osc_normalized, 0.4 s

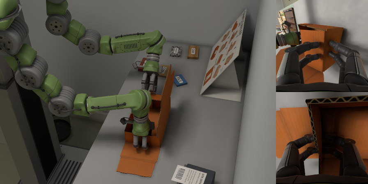R 528 -112 5, 3 0 -100, -4 100 0, 0, tips 19 -9 129, 18 6 130, -18 6 125, -18 -10 128. L 491 107 96, 5 -73 -68, -4 68 -73, 25, tips 18 27 145, 18 -14 133, -18 -14 133, -18 28 148. Base. Camera 876 -1179 1253, -24 72 -65, 96 28 -4

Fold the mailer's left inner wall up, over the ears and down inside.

[0.001, -0.002, -0.001, 0.000, 0.000, 0.000, 1.00, 0.000, 0.000, 0.000, 0.000, 0.000, 0.000, 0.000, 0.000, 0.000, 0.000, 0.000, 0.000, 0.002, -0.050, -0.079, 0.395, 0.014, 0.001, 0.62, 0.000, 0.018, -0.046, 0.000, 0.033, -0.008, 0.000, 0.033, -0.008, 0.000, 0.102, 0.004, 0.000, 0.000, 0.000]
